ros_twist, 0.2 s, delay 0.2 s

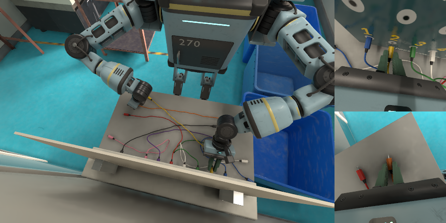R 307 -315 15, -13 -46 -88, -97 25 1, 13. L 576 136 76, 61 -1 -80, -1 -100 0, 13. Base. Camera 675 -15 765, -42 -12 -90, -21 98 -3

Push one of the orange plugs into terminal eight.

right_twist: {linear: {x: 0.000, y: 0.000, z: 0.000}, angular: {x: 0.00, y: 0.00, z: 0.00}}
right_gripper: {position: 0.000}
left_twist: {linear: {x: 0.040, y: -0.002, z: 0.003}, angular: {x: 0.00, y: 0.00, z: 0.00}}
left_gripper: {position: 0.000}
cmd_vel: {linear: {x: -0.002, y: 0.000}, angular: {z: 0.00}}
